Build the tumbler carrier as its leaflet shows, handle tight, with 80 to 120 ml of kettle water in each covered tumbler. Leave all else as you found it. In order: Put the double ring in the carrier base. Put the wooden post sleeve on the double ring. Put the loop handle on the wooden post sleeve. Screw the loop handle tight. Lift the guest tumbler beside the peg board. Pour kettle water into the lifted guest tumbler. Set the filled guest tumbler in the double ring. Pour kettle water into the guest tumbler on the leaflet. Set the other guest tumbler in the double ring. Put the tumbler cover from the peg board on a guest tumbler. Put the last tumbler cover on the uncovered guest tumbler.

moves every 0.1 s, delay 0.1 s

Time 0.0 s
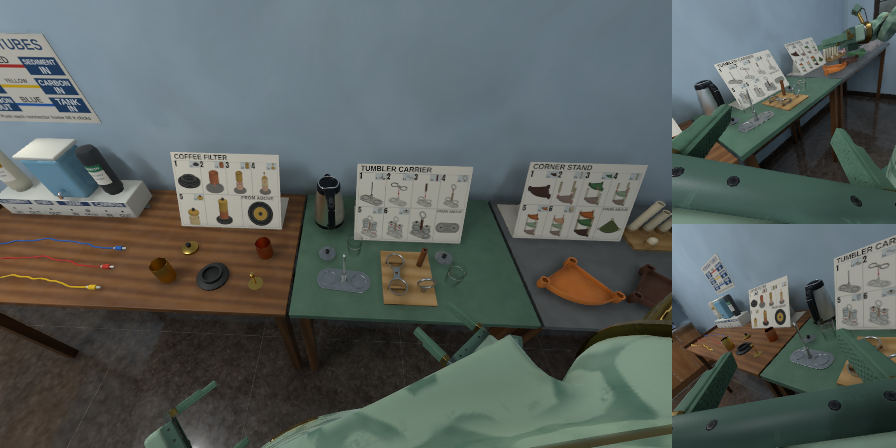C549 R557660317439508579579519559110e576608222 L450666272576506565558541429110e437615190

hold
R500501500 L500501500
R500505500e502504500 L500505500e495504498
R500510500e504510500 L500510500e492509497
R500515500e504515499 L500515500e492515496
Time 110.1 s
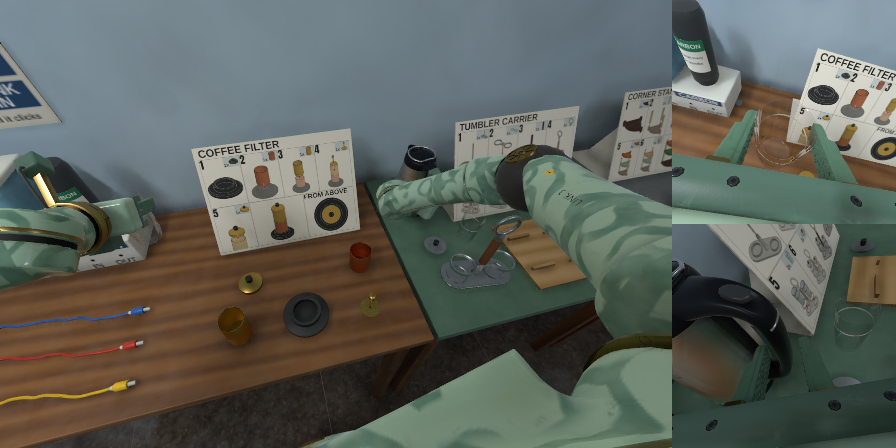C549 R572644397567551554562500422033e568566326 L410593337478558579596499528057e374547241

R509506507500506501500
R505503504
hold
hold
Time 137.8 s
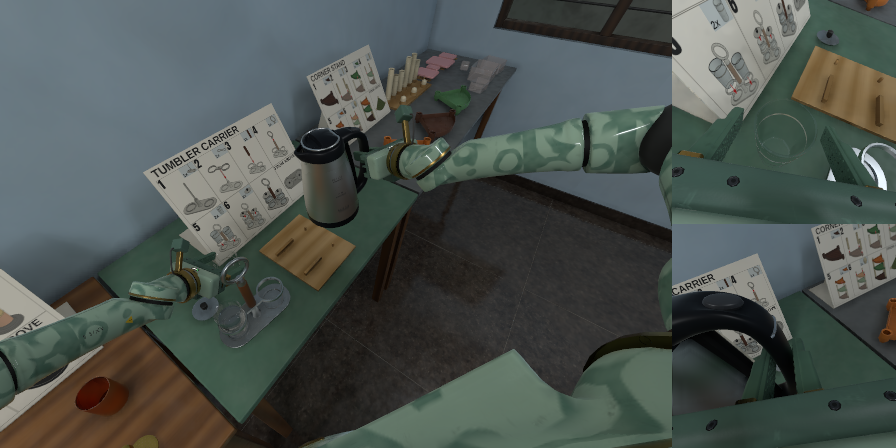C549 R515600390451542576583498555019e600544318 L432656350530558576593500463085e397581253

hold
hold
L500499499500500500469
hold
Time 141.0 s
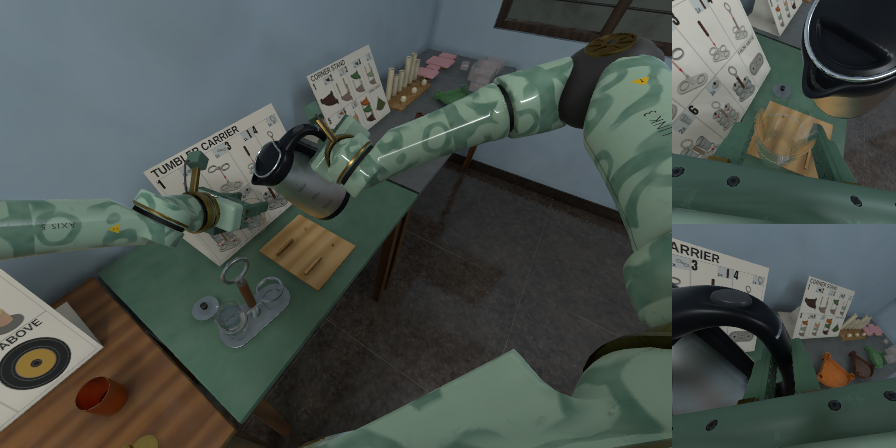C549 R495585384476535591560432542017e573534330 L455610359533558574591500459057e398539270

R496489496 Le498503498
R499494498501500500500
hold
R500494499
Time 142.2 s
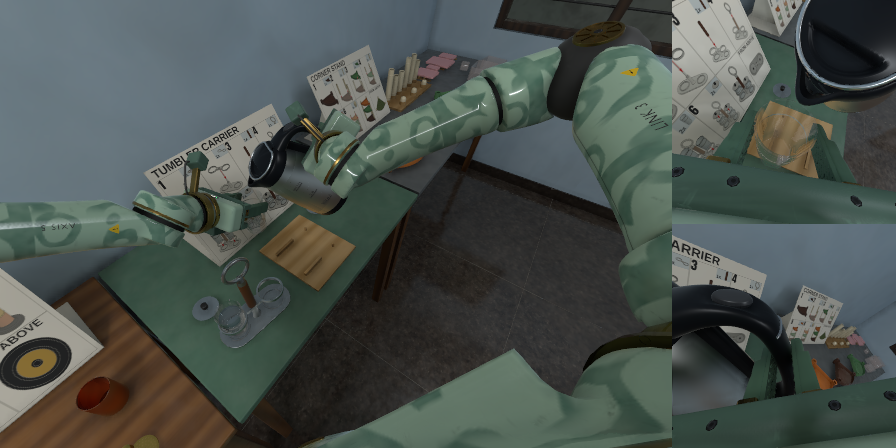C549 R492581382479532592554425538017e570532330 L455610359533558574591500459057e398540270

R498490497503499497500
R495483495506498493500
R493480493508498492500
R492481493507498492500
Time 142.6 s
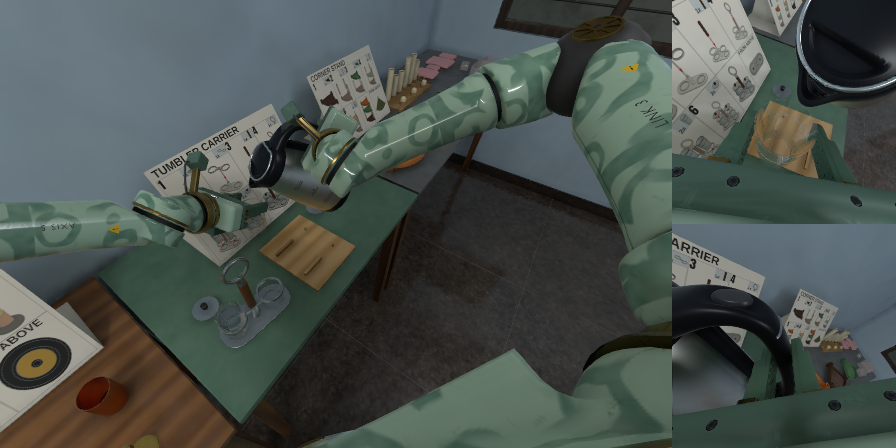C549 R492580382479530593550422537017e568531330 L455610359533558574591500459057e398540270

R493482494507498492500e489489501
R492482493508498492500
R491482493508499491500
R490481493507500491500
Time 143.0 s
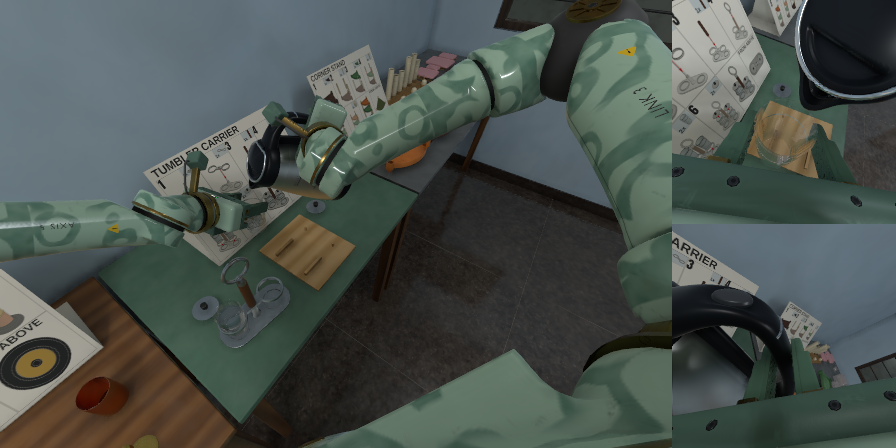C549 R488572380480522595536411528017e564527330 L455610359533558574591500459057e398540270

R491483493506500492500
R493486493505500494500
R494489494504500495500
R496491496504500497500
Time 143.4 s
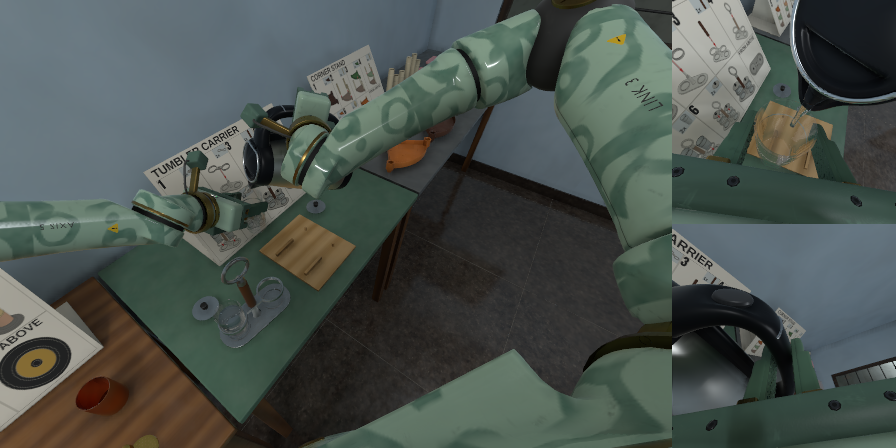C549 R484566377483517597524405521017e558524330 L455610359533558574591500459057e398540270

R498493497503500498500
hold
hold
R500497498
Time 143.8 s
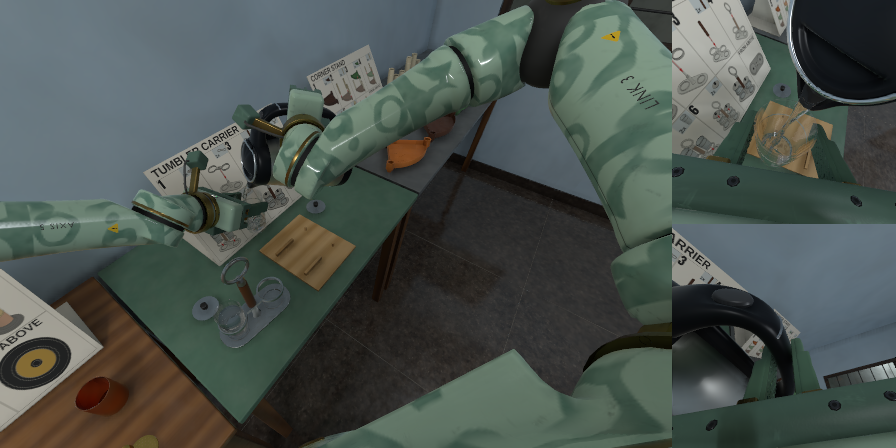C549 R483565377483515597520404519017e556523330 L455610359533558574591500459057e398540270

hold
hold
hold
hold
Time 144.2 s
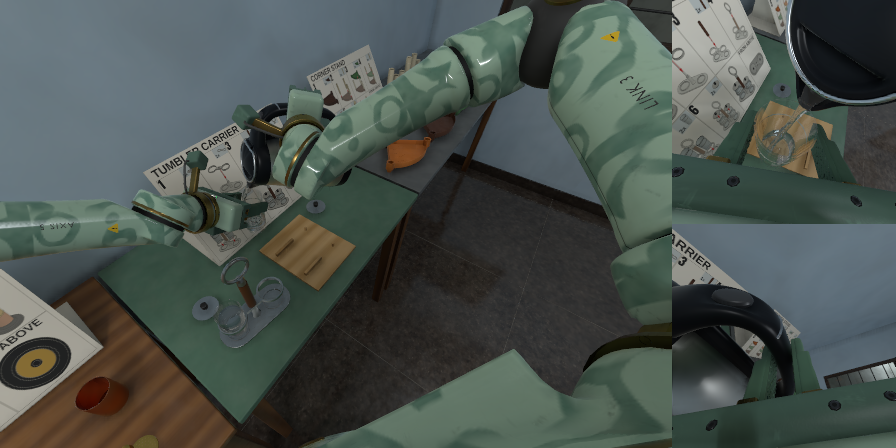C549 R483565377483515597520404519017e556523330 L455610359533558574591500459057e398540270

hold
hold
hold
hold
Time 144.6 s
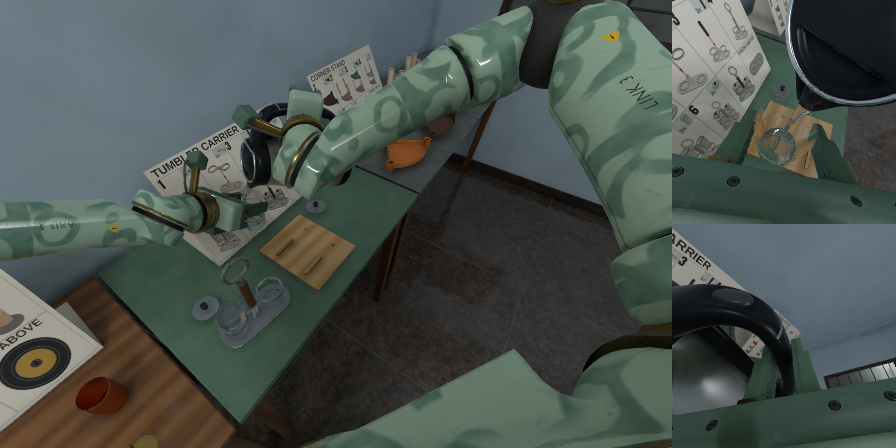C549 R483565377483515597520404519017e556523330 L455610359533558574591500459057e398540270

hold
hold
hold
hold
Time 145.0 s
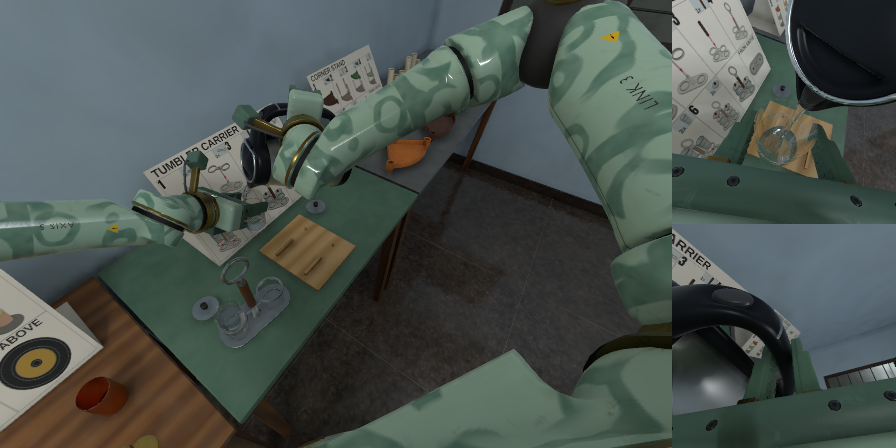C549 R483565377483515597520404519017e556523330 L455610359533558574591500459057e398540270

hold
hold
hold
hold
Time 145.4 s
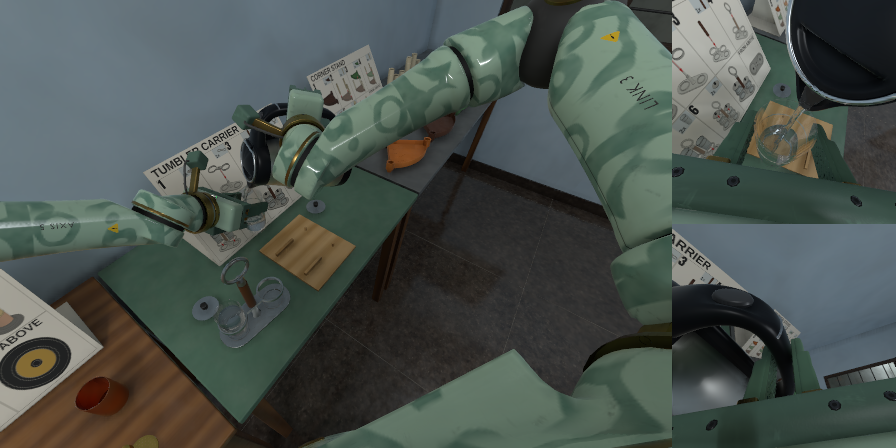C549 R483565377483515597520404519017e556523330 L455610359533558574591500459057e398540270

hold
hold
hold
hold
